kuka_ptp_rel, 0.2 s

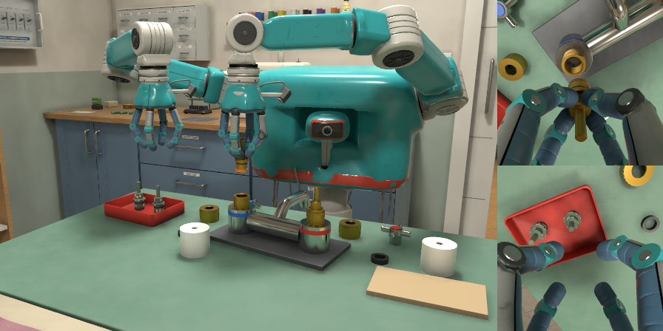R joints 93 74 -67 107 -73 98 -140, 442 -293 168, -1 0 -100, 97 25 0, 41, tips 0 -27 123, 27 0 123, 0 27 123, -28 0 123. L joints 121 11 -89 55 -61 87 155, 480 -82 171, 4 0 -100, 0 100 0, 11, tips 0 11 123, 11 0 122, 0 -14 122, -13 0 123. Torso joints 341. Base. Camera 1262 230 338, -91 -35 -23, -36 93 0

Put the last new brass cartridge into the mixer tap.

R: PTP_REL {A1 0.00, A2 0.06, A3 0.02, A4 0.09, A5 0.02, A6 -0.01, A7 0.03}
R: GRIP(41.5)
L: PTP_REL {A1 -1.61, A2 -0.87, A3 -1.24, A4 1.74, A5 -1.37, A6 -2.69, A7 1.16}
L: GRIP(0.0)
